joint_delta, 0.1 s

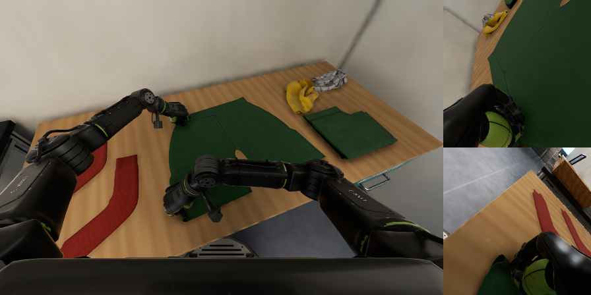R joints 49 11 -84 107 60 -64 -25, 254 130 815, 7 2 -100, -38 93 -1, 0, tips 16 48 119, 20 56 123, 4 58 123, -12 58 122, -28 60 109. L joints 63 30 -70 53 93 -48 -61, 640 188 815, 19 7 -98, -40 92 -1, 0, tips 16 -45 120, 21 -55 123, 4 -58 124, -12 -58 122, -27 -60 109. Torso joints 430. Base. Head 0 54. Camera 96 2 1389, 58 0 -81, 0 -100 0

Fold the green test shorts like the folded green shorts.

R500503501501502500497500t502513494i500490496m500496498r500498500l500499500 L501496500496499501500500t502484492i499509497m500506498r500502500l500502500 B500500500
